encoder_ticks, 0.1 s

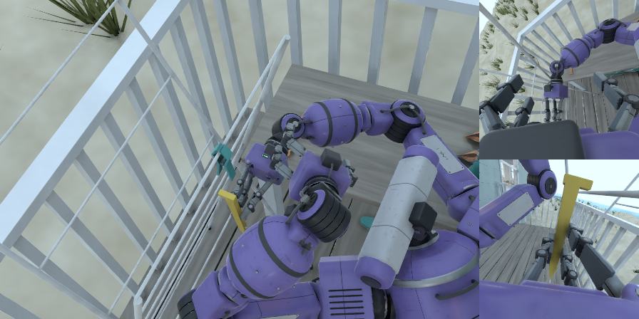R joints 135 30 -59 90 -26 46 -58, 427 345 962, -64 76 -8, 77 64 -1, 19. L joints 75 129 56 114 124 -93 21, 392 167 1151, 81 -28 -51, -52 -74 -42, 128. Torso joints 79. Camera -161 396 2054, 55 -7 -83, -33 -93 -14
3585,2390,1376,3072,1752,2572,1389,19,2906,3514,2684,3342,3457,989,2282,128,79

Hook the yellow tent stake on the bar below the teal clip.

3571,2358,1391,3065,1759,2543,1383,10,2906,3514,2684,3342,3457,990,2282,128,79
